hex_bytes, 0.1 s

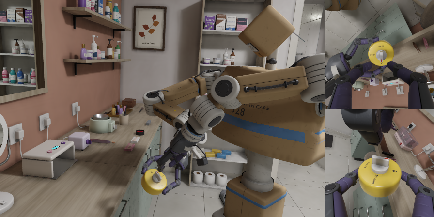R -5 400 738, -62 45 -64, -77 -53 36, 75, tips 0 -46 146, 0 46 146. L 29 328 701, -38 83 41, -71 2 -71, 29, tips 0 23 146, 0 -23 146. Camera 524, 1 21 98, 100 -5 0

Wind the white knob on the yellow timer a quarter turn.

800800800800800800858800800800800800800803801814800800800D058007B78008008447FF
